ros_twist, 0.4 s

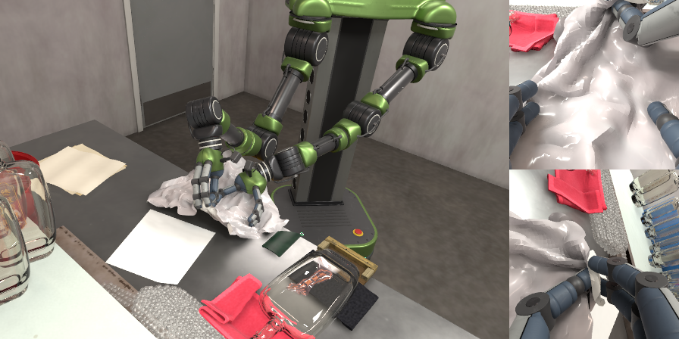R 659 -571 853, 91 -14 -39, 29 -45 84, 0, tips 0 -4 145, 12 3 146, -12 2 147. L 610 -502 776, 81 -52 -29, -56 -82 -9, 108, tips 0 63 145, 12 -62 147, -12 -62 147. Camera 1350 -570 1403, -83 13 -55, 11 99 7

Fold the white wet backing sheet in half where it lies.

right_twist: {linear: {x: 0.000, y: 0.000, z: 0.000}, angular: {x: 0.00, y: 0.00, z: 0.00}}
right_gripper: {position: 0.000}
right_thumb: {thumb_x: 0.000, thumb_y: 0.000, thumb_z: 0.000}
right_index: {index_x: 0.000, index_y: 0.000, index_z: 0.000}
right_middle: {middle_x: 0.000, middle_y: 0.000, middle_z: 0.000}
left_twist: {linear: {x: 0.001, y: 0.001, z: 0.003}, angular: {x: -0.05, y: 0.03, z: 0.00}}
left_gripper: {position: 0.108}
left_thumb: {thumb_x: 0.000, thumb_y: 0.000, thumb_z: 0.000}
left_index: {index_x: 0.000, index_y: 0.000, index_z: 0.000}
left_middle: {middle_x: 0.000, middle_y: 0.000, middle_z: 0.000}
